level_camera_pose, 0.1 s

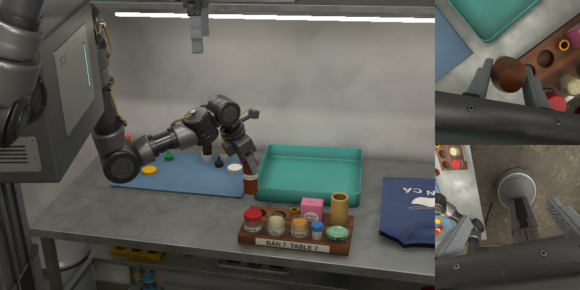R -50 347 1243, 0 100 0, -8 0 -100, 110. L 54 853 1668, 33 93 17, 44 0 -90, 41. Base. Camera 1004, -2 42 91, 100 5 0
R488587561500600500492500400110 L513713667533593517544500410041 B500500500

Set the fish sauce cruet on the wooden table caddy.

L517717657535593513534500406039
